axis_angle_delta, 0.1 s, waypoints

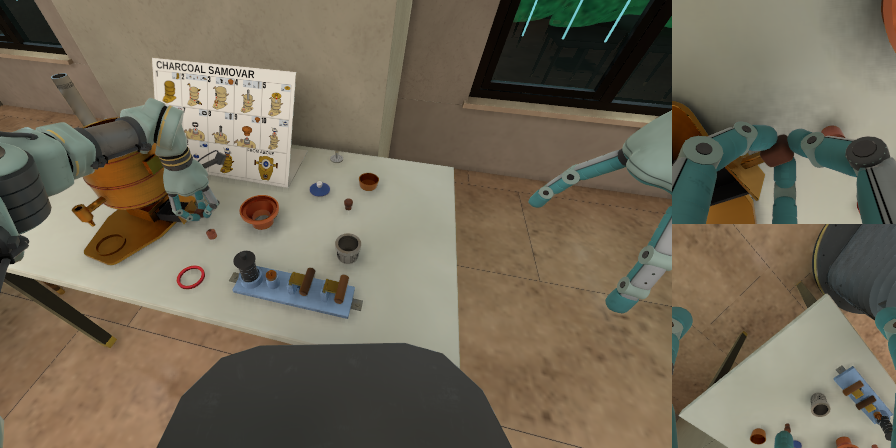R 312 -311 312, 0 0 -100, -7 100 0, 142, tips 0 -82 147, 71 41 147, -71 41 147. L 631 320 42, 0 1 -100, -25 -97 -1, 12, tips 0 12 144, 14 -7 145, -14 -7 145. Base. Camera 105 -2 571, 67 -1 -74, -2 -100 0

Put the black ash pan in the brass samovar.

right position: 0.0 0.0 0.0; rotation: 0.17 0.16 -0.97 0.7
left position: 0.9 0.4 -0.1; rotation: -0.92 0.25 0.31 0.6; gripper: 1.5; thumb: 0.0 -0.5 -0.2; index: -3.4 0.7 -2.4; middle: 3.4 0.9 -2.5
base: 0.0 -0.1 0.0
